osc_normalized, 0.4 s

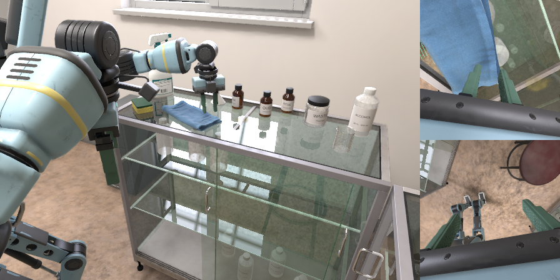R 360 -319 1148, 0 1 -100, 0 -100 -1, 110. L 691 154 1006, 3 -5 -100, 100 -5 4, 31. Camera 406 -809 1453, 25 83 -50, 96 -28 0

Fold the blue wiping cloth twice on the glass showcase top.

[0.000, 0.000, 0.000, 0.000, 0.000, 0.000, -1.00, 0.003, 0.035, -0.014, -0.066, 0.035, 0.611, 0.44]
